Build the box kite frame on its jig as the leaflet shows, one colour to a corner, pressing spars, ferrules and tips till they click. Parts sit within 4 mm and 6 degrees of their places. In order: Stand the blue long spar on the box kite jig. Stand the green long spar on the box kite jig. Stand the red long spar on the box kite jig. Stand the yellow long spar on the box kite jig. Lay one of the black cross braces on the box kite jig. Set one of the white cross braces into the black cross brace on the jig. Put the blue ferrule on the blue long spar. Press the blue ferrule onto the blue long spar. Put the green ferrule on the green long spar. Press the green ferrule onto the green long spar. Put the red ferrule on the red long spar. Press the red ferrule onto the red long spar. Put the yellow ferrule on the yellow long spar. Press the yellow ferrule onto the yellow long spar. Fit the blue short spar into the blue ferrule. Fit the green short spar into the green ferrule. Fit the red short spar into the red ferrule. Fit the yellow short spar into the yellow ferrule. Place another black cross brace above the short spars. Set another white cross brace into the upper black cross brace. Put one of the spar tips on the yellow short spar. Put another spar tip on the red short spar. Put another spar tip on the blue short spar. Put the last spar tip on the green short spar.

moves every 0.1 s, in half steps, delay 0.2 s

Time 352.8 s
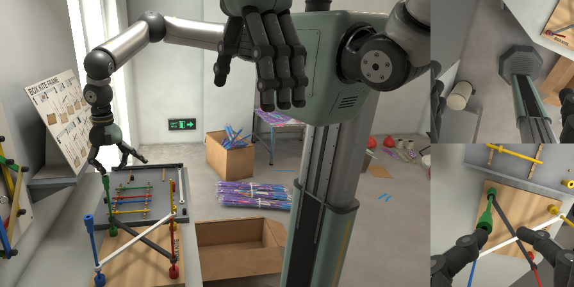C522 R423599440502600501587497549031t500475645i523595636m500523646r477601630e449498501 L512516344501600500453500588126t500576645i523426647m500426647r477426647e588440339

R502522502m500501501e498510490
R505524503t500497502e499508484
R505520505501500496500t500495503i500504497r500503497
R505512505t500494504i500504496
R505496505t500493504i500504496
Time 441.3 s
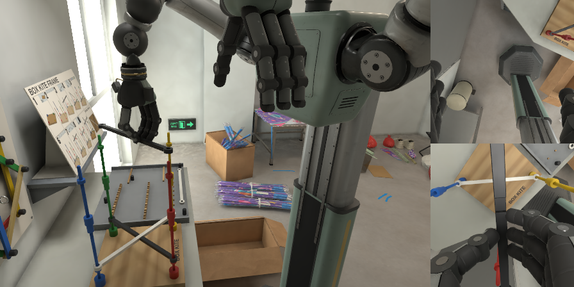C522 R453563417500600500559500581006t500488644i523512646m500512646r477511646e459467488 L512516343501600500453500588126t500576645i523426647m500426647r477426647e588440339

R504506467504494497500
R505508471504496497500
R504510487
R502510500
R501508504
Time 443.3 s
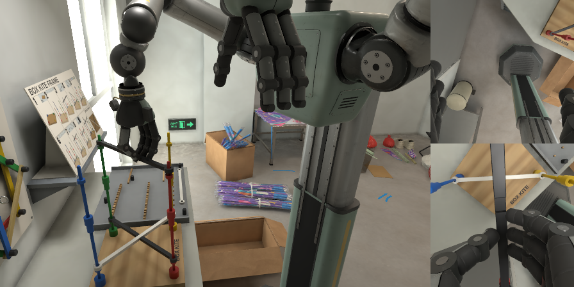C522 R453574411501600502557497582006t500488644i523512646m500512646r477511646e457474479 L512516343501600500453500588126t500576645i523426647m500426647r477426647e588440339

R503502504500500500500
hold
hold
Rt500513494i500491496m500493497r500492497
R501500504t500504498i500497499m500498499r500497499
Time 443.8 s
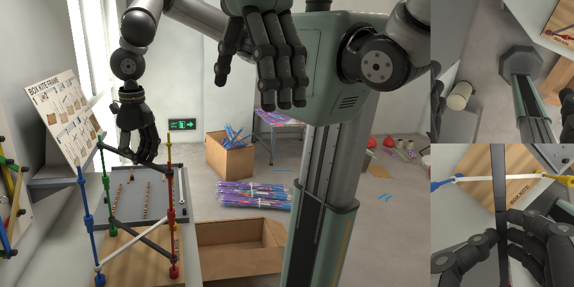C522 R453575411502600502556497582006t500487644i523512646m500512646r477511646e457474478 L512516343501600500453500588126t500576645i523426647m500426647r477426647e588440339

R501498504t500499500i500501500m500501500r500501500
R503494504
R503476504500500498500i500501500m500501500r500501500
R500456510497502496500t500499500i500501500m500501500r500501500e507476517
R490446548492508491500t500497500i500503500m500503500r500503500
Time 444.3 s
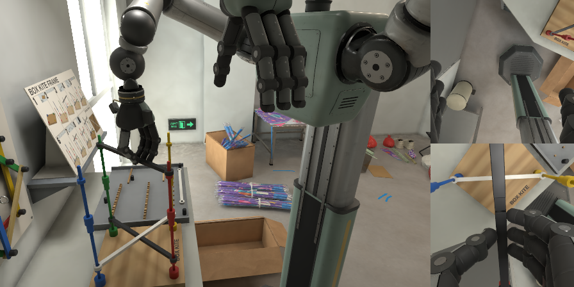C522 R453573412503600502556496583010t500485644i523514646m500513646r477512647e457474479 L512516343501600500453500588126t500576645i523426647m500426647r477426647e588440339

R484446590487514484500t500496500i500503500m500503500r500504500
R480458613487516484500m500503500r500504500
R481474621490514488500i500502500m500502500r500504500
R493500619495514493500t500498500m500502500e513518620
R504520615497516496500e519530617
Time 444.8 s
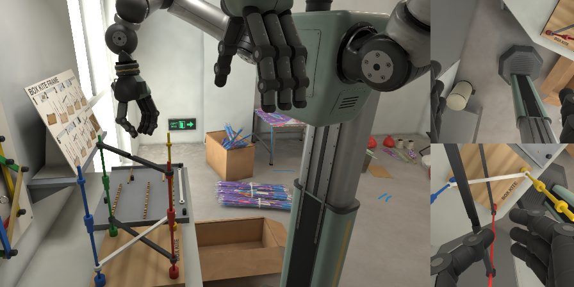C522 R449561434513599492565498576017t500482644i523517646m500517646r477517647e457472510 L512516344501600500453500588126t500576645i523426647m500426647r477426647e588440339

R515536605500514498500e521540604
R519548604502514500500e525544595
R522556602502514502500m500501501e530546588
R524562599503512504500i500501501e533554581
R525566597505512503500
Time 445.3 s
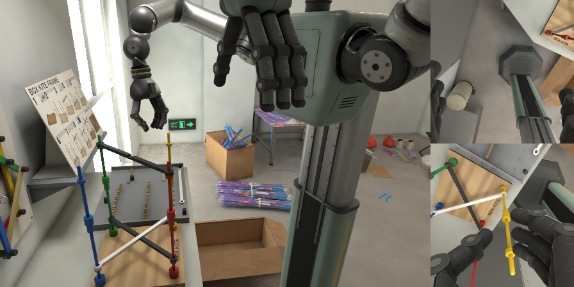C522 R452572464513598488575498566020t500480644i523518646m500518646r477519647e465483541 L512516343501600500453500588126t500576645i523426647m500426647r477426647e588441339

R527570595505514503500
R528574586505514503500e545576569
R527578583507514505500e545580557
R526586577507516505500e548570550
R523590571505518505500e548552540
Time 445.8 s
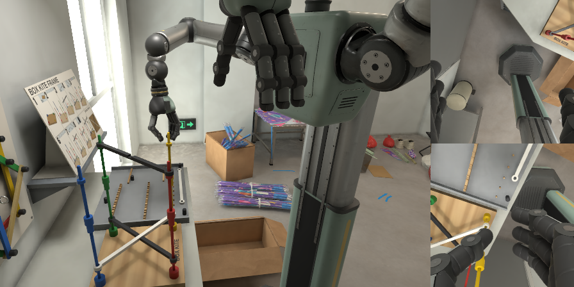C522 R459593489509599490583498556021t500480644i523519647m500519647r477519647e477504561 L512516344501600500453500588126t500576645i523426647m500426647r477426647e588440339

R521596563505520505500e540538529
R520600555507520505500e523522516
R516604546507522505500e504514501
R513604536507524505500e488514492 Le496498501
R511608527507524505500
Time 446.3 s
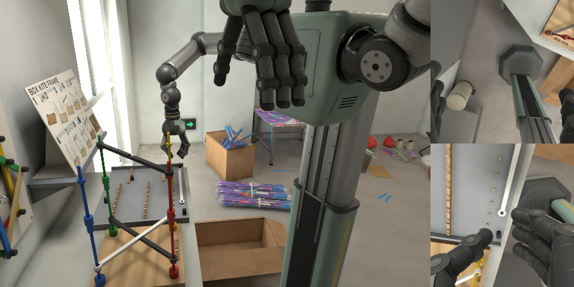C522 R463623506503600495593499537021t500480644i523519647m500519647r477519647e486513568 L512516344501600500453500588126t500576645i523426647m500426647r477426647e588441339

R512626524507528505500
R509612519505524503500
R505576507503518504500e470532469
R504552501503512504500e482530481
R506534501502506502500
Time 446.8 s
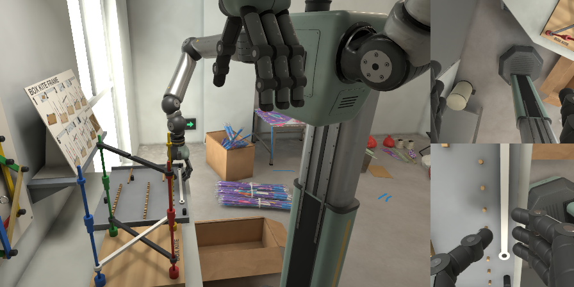C522 R464648510501600499598500519021t500480644i523519647m500519647r477519647e477520560 L511516344501600500453500588126t500576645i523426647m500426647r477426647e588440339

R502518500500504502500
R502508498
hold
hold
hold
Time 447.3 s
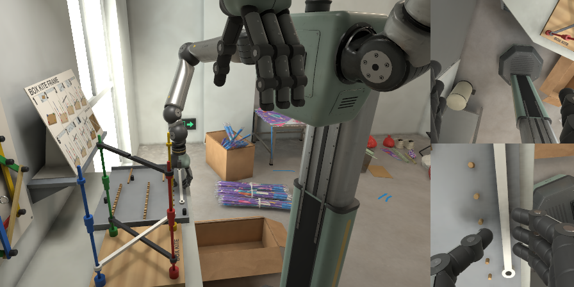C522 R465653511500600500599500515021t500480644i523519647m500519647r477519647e475523558 L512516344501600500453500588126t500576645i523426647m500426647r477426647e588440339

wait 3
R504498497
hold
R504498497
hold
hold
R504514501
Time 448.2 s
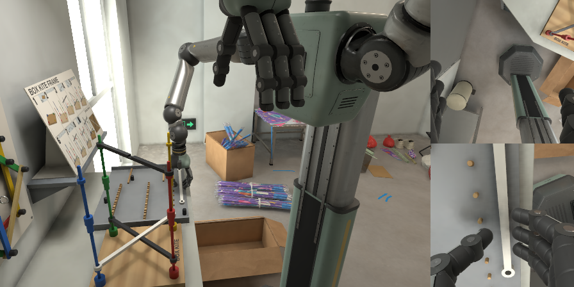C522 R465653510500600500599500515021t500480644i523519647m500519647r477519647e475523558 L512516344501600500453500588126t500576645i523426647m500426647r477426647e588440339

R507530503500500498500e496522491
R506528501
R504518501
hold
R502500500
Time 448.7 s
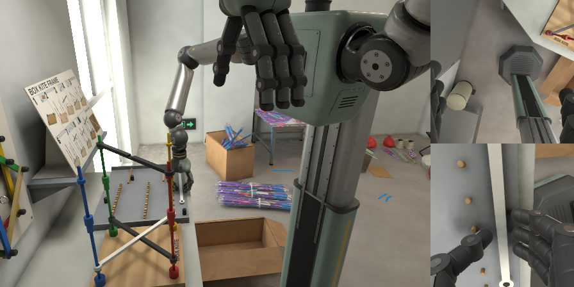C522 R465659511501600500599499515021t500480644i523519647m500519647r477519647e474527556 L511516344501600500453500588126t500576645i523426647m500426647r477426647e588440339

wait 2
Rt500502501i500495500m500496500r500496500
R502500500t500504501i500494500m500494500r500495500
Rt500504500i500494499m500494499r500495500
Rt500505500i500494500m500494500r500495500
Rt500506500m500495500r500495500
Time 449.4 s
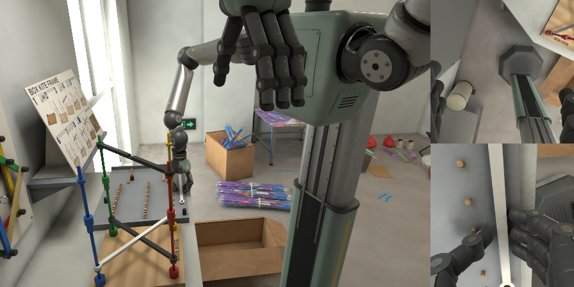C522 R465659510500600500599500515016t500482645i523515647m500515647r477515647e474527556 L512516344501600500453500588126t500576645i523426647m500426647r477426647e588440339

Ri500497500m500497500
Rt500505498i500497499m500498499r500498499
Rt500513494i500494497m500494497r500495498
Rt500519490i500490495m500491496r500492496
Rt500520490i500490495m500490496r500491496
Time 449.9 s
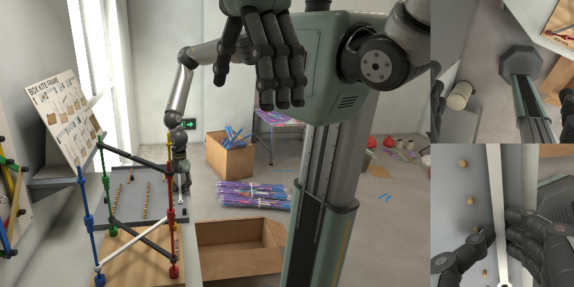C522 R465659510500600500599500515009t500484646i523511647m500511647r477511647e474527556 L512516344501600500453500588126t500576645i523426647m500426647r477426647e588440339

Rm500490496
Ri500490496
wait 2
R502488500
R502474500
R502454498
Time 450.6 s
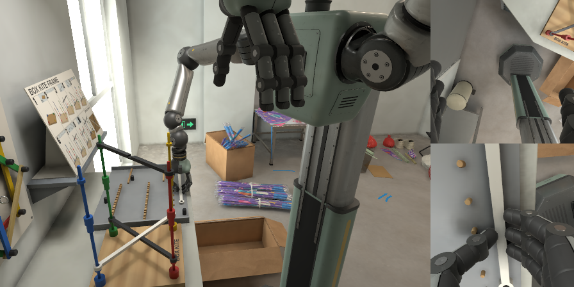C522 R465659511501600500599499516006t500486644i523510646m500510646r477510646e474527556 L511516344501600500453500588126t500576645i523426647m500426647r477426647e588440339

R501434494500504500500
R495408485500508500500
R490392475500510500500
R485386464500512500500
R482388456502514500500
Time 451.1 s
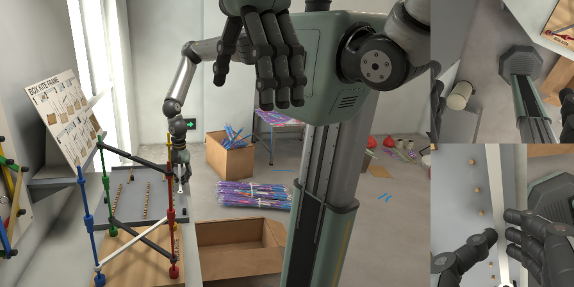C522 R464641509500600499599500512006t500486644i523510646m500510646r477510646e480519563 L512516344501600500453500588126t500576645i523426647m500426647r477426647e588440339

R477394449502516500500
R473398442502516500500
R472400436502516498500e455480463
R472400432500516498500e449474454
R471404430500518500500e447464444 Le498500502
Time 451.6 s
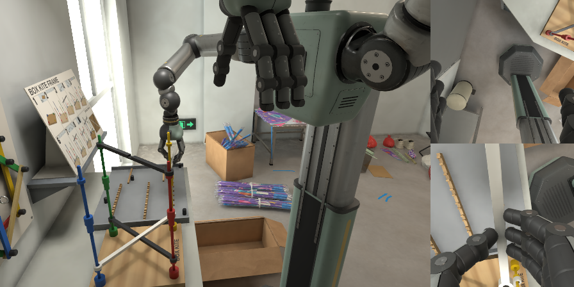C522 R458612496500600500600500498006t500486644i523510646m500510646r477510646e475513560 L511516344501600500453500588126t500576645i523426647m500426647r477426647e588440339

R473408428502518500500e444446439
R470408424502518500500e447426428
R472412424502518500500e456414425
R475414419500518500500e469400418
R477416415500518500500e480390412
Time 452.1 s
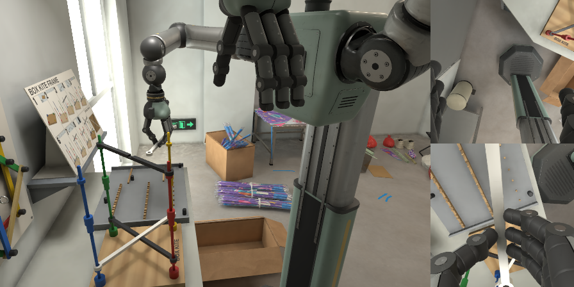C522 R449584474500600500598500479006t500486644i523510646m500510646r477510646e462497543 L511516344501600500453500588126t500576645i523426647m500426647r477426647e588440340

R480420412500518500500e490396408
R484424409500518500500e492422408
R488432401500518500500e495438401
R495442395500520500500e502442396
R503450390500520500500e503454394
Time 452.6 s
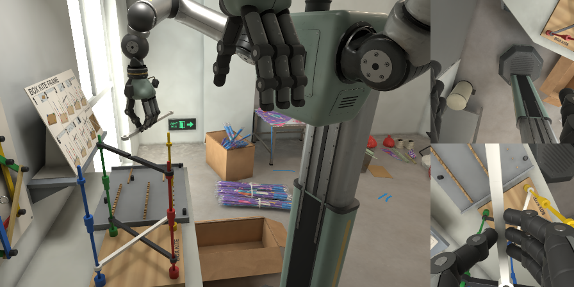C522 R444564452500600500593500464006t500486644i523510646m500510646r477510646e459472518 L512516343501600500453500588126t500576645i523426647m500426647r477426647e588440340

R508462387498518500500e501474392
R514476384498518500500
R515490390500518500500e509492391
R511508415500514500500e514492408
R510526441498510500500e507506436
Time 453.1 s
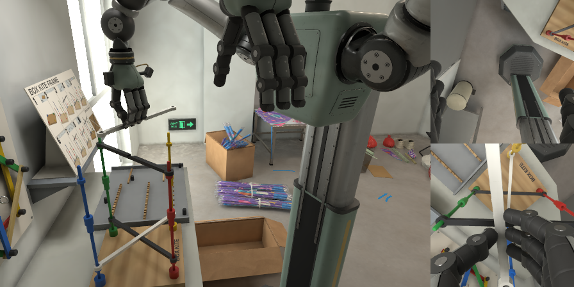C522 R445554418501600501584500446006t500486644i523510646m500510646r477510646e461464488 L512516343501600500453500588126t500576645i523426647m500426647r477426647e588440340

R505532473498506500500
R501528496
R501518504t500518491m500489495r500490495
R501508506
R503502504
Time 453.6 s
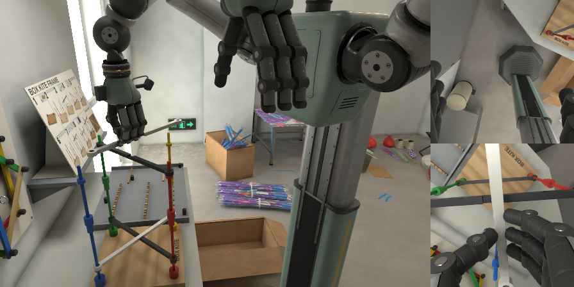C522 R446561409501600501581500442006t500486644i523510646m500510646r477510646e461467479 L512516343501600500453500588126t500576645i523426647m500426647r477426647e588440340

R502500502
hold
hold
hold
hold
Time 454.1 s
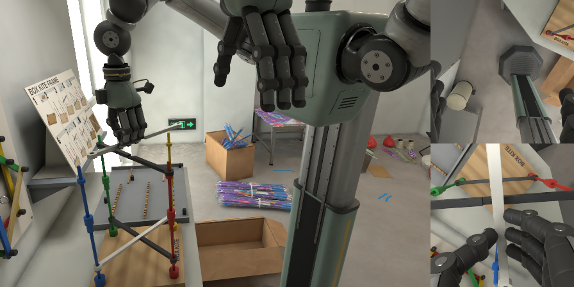C522 R446562409501600500581499442006t500486644i523510646m500510646r477510646e461467479 L512516343501600500453500588126t500576645i523426647m500426647r477426647e588440340

R501498506
R501498506
R501498506
hold
hold
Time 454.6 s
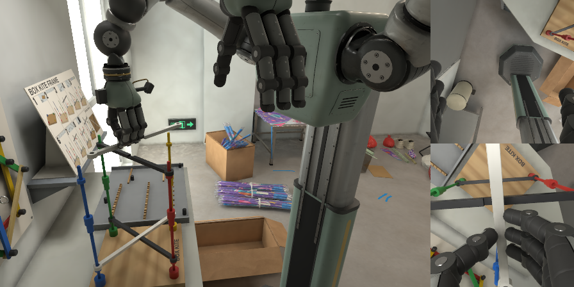C522 R446562410501600500581499442006t500486644i523510646m500510646r477510646e461467480 L512516343501600500453500588126t500576645i523426647m500426647r477426647e588440340

hold
R478502492
R456506483502502500500
R465510486r500491496
R484510493
R496508501
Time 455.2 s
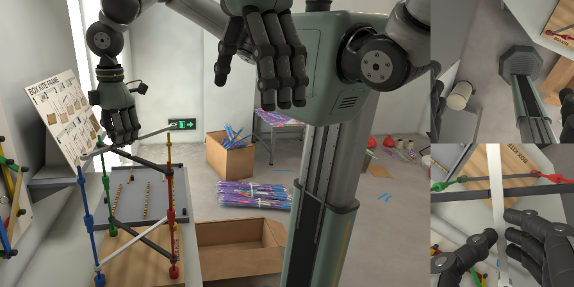C522 R440563407501600501581500441006t500486644i523510646m500510646r477510646e461469475 L512516343501600500453500588126t500576645i523426647m500426647r477426647e588440340

R503506504
R505508505
R503510504
R500510502
R500510502
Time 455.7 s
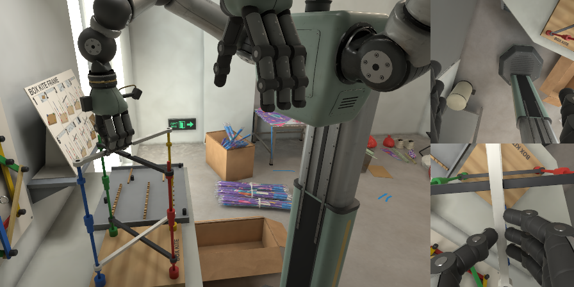C522 R439566407501600501581500441006t500486644i523510646m500510646r477510646e460471474 L512516343501600500453500588126t500576645i523426647m500426647r477426647e589440340

R502506502
hold
hold
hold
R501516504
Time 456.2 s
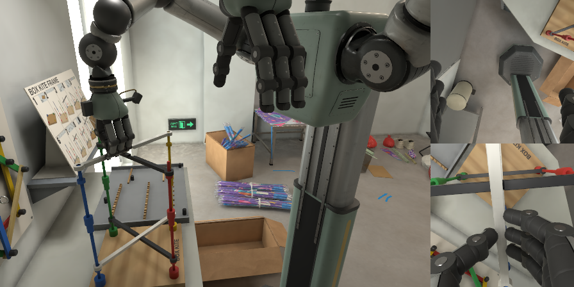C522 R439568406501600501581500441006t500486644i523510646m500510646r477510646e460472474 L512516343501600500453500588126t500576645i523426647m500426647r477426647e588440340

R501532504498500498500
R500532502
R500520502500500498500
R503510504
R503504504
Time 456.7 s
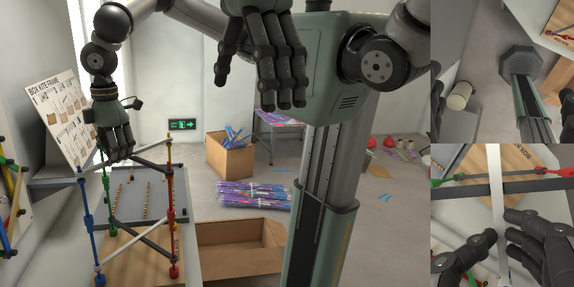C522 R439573406502600500581499441006t500486644i523510646m500510646r477510646e458476474 L512516343501600500453500588126t500576645i523426647m500426647r477426647e588440340

hold
hold
hold
hold
Rt500514494i500495498m500493497r500497500
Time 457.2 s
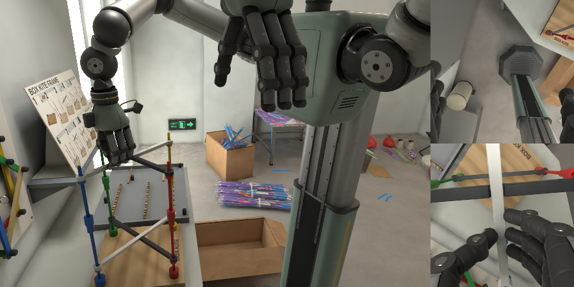C522 R439574407502600500581498441006t500486644i523510646m500510646r477510646e458476474 L512516343501600500453500588126t500576645i523426647m500426647r477426647e588440340

Rt500497503i500511504m500510504r500520506
Rt500469507i500550504m500537506r500559502
Rt500444503i500583487m500552503r500581487
Rt500446498i500574480m500549497r500561484
Rt500463494m500532494
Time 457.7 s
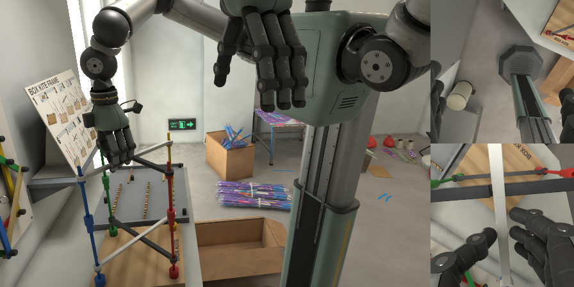C522 R439575407502600500581498441042t500472650i523540653m500532652r477547652e458476474 L512516343501600500453500588126t500576645i523426647m500426647r477426647e588440340

Rt500481494i500517488r500517488
Ri500507494r500511492
Rr500508494
R503488504t500501499m500497499r500504497
R503468504502500498500t500505499m500493499
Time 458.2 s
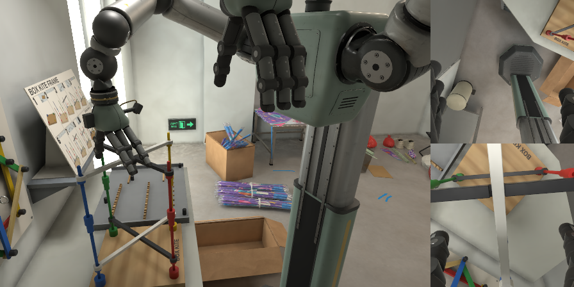C522 R439575407502600501581498441126t500426646i523601630m500573647r477601631e458476474 L512516343501600500453500588126t500576645i523426647m500426647r477426647e588440340

R516450523508500490500t500509499m500491499e515470493
R541442558517500483500t500510500m500491500e518460507
R558450585517500483500t500510500m500490500
R561466603t500508500m500490500
R561476613501502496500t500506500m500489500
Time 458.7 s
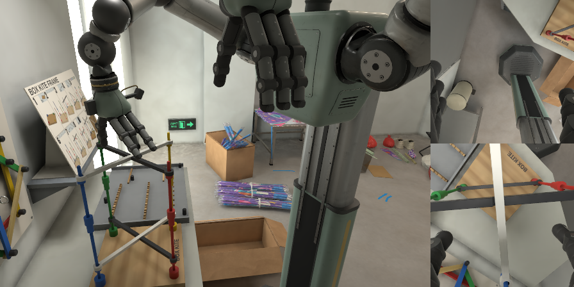C522 R445564415511599509581496441108t500436645i523602629m500562647r477603629e460468479 L512516343501600500453500588126t500576645i523426647m500426647r477426647e588440339

R558482618498500498500t500506500m500489500e501488620
R558492618496500501500t500506500m500489500e508496623
R557506612496500503500t500507499m500489500e509512620
R553532602494500503500t500508499m500489500e509530608
R544568586494500503500t500509500m500488500
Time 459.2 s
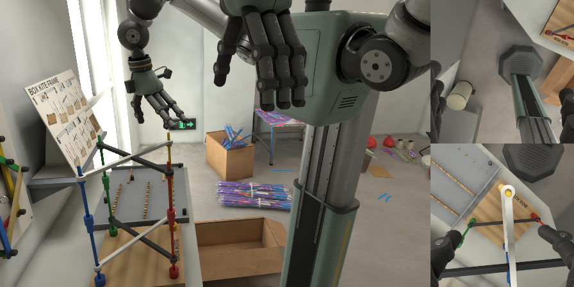C522 R461560445512599508580495441082t500445645i523602629m500545647r477603629e461466513 L512516344501600500453500588126t500576645i523426647m500426647r477426647e588440339

R534594565496500503500t500509500m500488500
R525608548496500503500t500509500m500489500
R518616535496500503500t500509500m500495500
R517622529496500503500t500509500m500496500e477594516
R516622523494500503500t500510500e481604518
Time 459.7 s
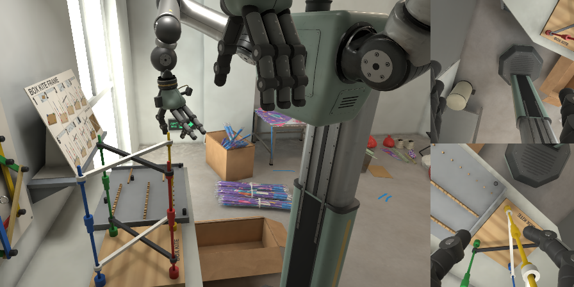C522 R470583464509600503581495441054t500457645i523602629m500529647r477603629e458483529 L512516344501600500453500588126t500576645i523426647m500426647r477426647e588440339

R511620518495500505500t500511500e487604517
R511622516t500503500m500494499r500499500e490598502
R508624513496500503500t500508498i500496503m500485496r500497502e496596501 Le493502497
R505624507496500503500t500503500i500500499m500501500r500501499e499588496
R505622505495500505500t500503500i500501499e506584499
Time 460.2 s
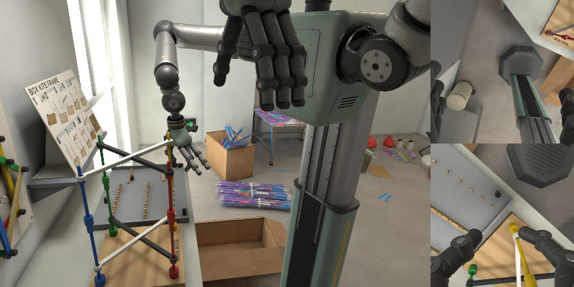C522 R473617469507600500581495441037t500468645i523602629m500523646r477601630e455511531 L512516344501600500453500588126t500576645i523426647m500426647r477426647e588441340

R505610503e509580496
R503584504t500501500e507556493
R502560502496500503500e502532489
R502540500e503524491
R502524500e501514494
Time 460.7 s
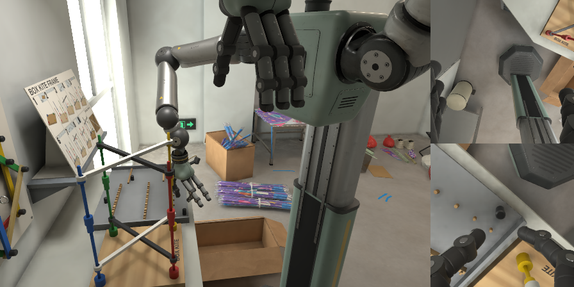C522 R473646470505600498581495441036t500472645i523602629m500525646r477603629e456528528 L512516344501600500453500588126t500576645i523426647m500426647r477426647e588440339

R502512500e499506496
R502504500
R502500500
hold
hold
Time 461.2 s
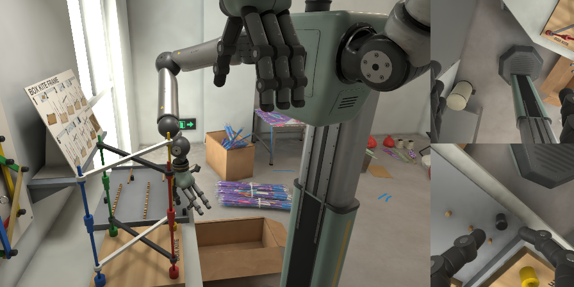C522 R473651470504600497581495441036t500472645i523602629m500526646r477603629e456531528 L512516343501600500453500588126t500576645i523426647m500426647r477426647e588441339

hold
hold
R502498498
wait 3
R503514504t500503500m500497500
R503528506t500507500m500493500
R503526506t500510500m500490500
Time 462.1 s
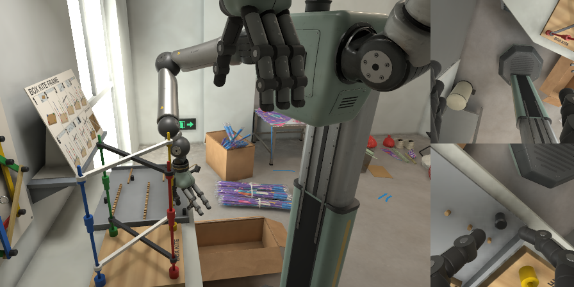C522 R473653470504600497581495441035t500472645i523602629m500525646r477603629e456531527 L512516343501600500453500588126t500576645i523426647m500426647r477426647e588441339

R503514504t500511500m500489500
R502506502t500502499m500496499r500499501
Rt500509497i500496503m500486495r500496504
Rt500502500i500501500m500498500r500499500
R502500502t500501500i500501500m500498500
